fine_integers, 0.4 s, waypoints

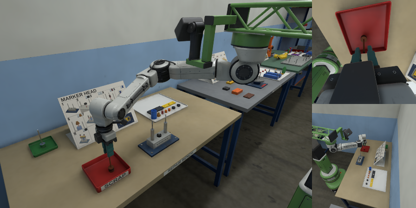R 569 562 919, 0 0 -100, 99 12 0, 22. Base. Camera -75 765 1484, 72 -52 -45, -59 -81 0
56868,56237,91880,20864,23487,-71,2185,0,0,0

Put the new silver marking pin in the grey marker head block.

59297,56105,95596,20921,23427,37,2185,-44,-3,0
